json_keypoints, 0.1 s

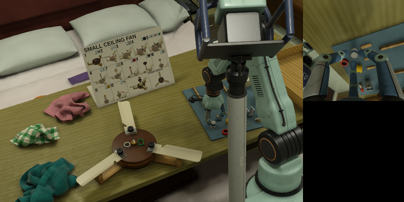R 382 11 63, 0 -1 -100, 56 -83 1, 28, tips 0 -22 147, 20 11 146, -19 11 147. Base. Camera -707 728 1290, 70 -28 -65, -42 -91 -6
{"arm": {"points": [381.5, 12.1, 182.7, 368.2, 30.8, 62.5, 394.9, -9.3, 62.9], "thumb": [0.0, -22.1, 146.6], "index": [19.6, 11.2, 146.3], "middle": [-18.8, 10.7, 146.9]}, "base": [0.0, 0.0, 0.000]}

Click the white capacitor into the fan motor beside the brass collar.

{"arm": {"points": [381.1, 4.2, 179.7, 368.4, 24.5, 59.6, 393.8, -16.7, 59.8], "thumb": [0.0, -22.2, 146.6], "index": [19.6, 11.3, 146.2], "middle": [-19.2, 10.9, 147.0]}, "base": [0.1, -0.1, 0.000]}
